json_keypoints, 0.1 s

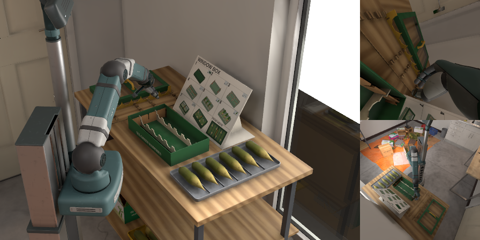R 226 732 977, 50 22 -84, -41 91 0, 12, tips 15 33 124, 23 61 125, 6 61 125. Base. Camera 449 -1411 2199, -4 84 -54, 100 5 0
{"arm": {"points": [166.4, 705.1, 1077.7, 232.5, 716.8, 976.9, 219.3, 746.3, 976.8], "thumb": [14.9, 33.3, 124.2], "index": [23.2, 60.5, 124.9], "middle": [6.1, 60.7, 125.2]}, "base": [0.0, 0.0, 0.000]}

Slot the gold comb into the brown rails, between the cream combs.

{"arm": {"points": [166.2, 705.3, 1077.2, 232.4, 717.2, 976.6, 219.4, 746.5, 976.6], "thumb": [15.0, 33.3, 124.3], "index": [23.2, 60.6, 124.9], "middle": [6.4, 60.2, 125.3]}, "base": [16.9, 0.5, 0.069]}
